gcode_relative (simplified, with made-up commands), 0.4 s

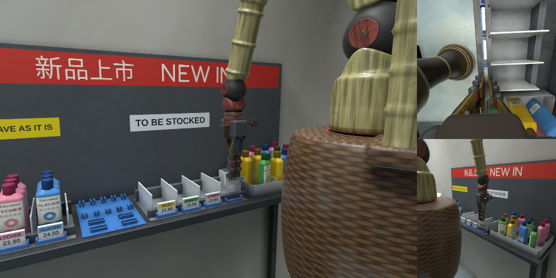R 445 -132 107, 0 1 -100, 91 -42 0, 8. Base. Camera -35 662 368, 58 -80 -16, -81 -59 0

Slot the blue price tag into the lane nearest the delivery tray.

G91 G1 X-2.7 Y-4.3 Z-26.4 A0.0 B0.0 C0.0 S0.0
